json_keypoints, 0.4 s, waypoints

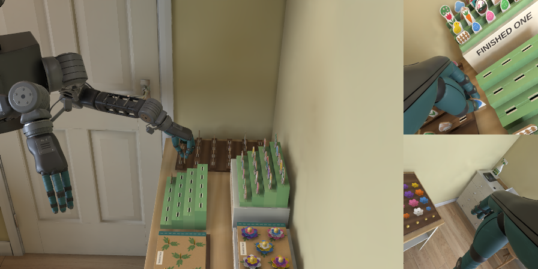R 611 69 463, 0 0 -100, 100 0 0, 96, tips 15 -12 123, 21 106 124, 4 106 125, -13 107 122. L 159 615 121, 6 11 -99, -50 -86 -12, 0, tips 15 -39 124, 24 -52 126, 6 -54 125, -10 -42 56. Base. Camera 1518 -62 1151, -74 41 -53, 48 88 1
{"right": {"points": [611.1, 69.0, 582.9, 553.0, 68.9, 463.0, 669.0, 68.9, 462.9], "thumb": [14.9, -12.0, 123.1], "index": [21.1, 105.6, 124.2], "middle": [3.9, 106.3, 125.3], "ring": [-12.5, 106.7, 121.6]}, "left": {"points": [151.8, 602.4, 239.6, 153.6, 606.9, 119.3, 163.7, 624.0, 121.7], "thumb": [15.0, -39.2, 124.3], "index": [23.8, -52.3, 125.5], "middle": [5.9, -53.7, 125.1], "ring": [-10.2, -41.7, 56.1]}, "base": [0.0, 0.0, 0.000]}

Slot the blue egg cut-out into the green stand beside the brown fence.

{"right": {"points": [611.1, 68.8, 583.0, 553.1, 68.9, 463.0, 669.1, 68.9, 463.0]}, "left": {"points": [201.6, 527.1, 224.1, 203.1, 530.9, 103.7, 213.0, 548.7, 106.1], "thumb": [16.2, -49.4, 120.9], "index": [22.5, -46.7, 123.4], "middle": [6.1, -49.0, 122.9], "ring": [-10.2, -43.7, 55.3]}, "base": [0.1, 0.2, 0.000]}
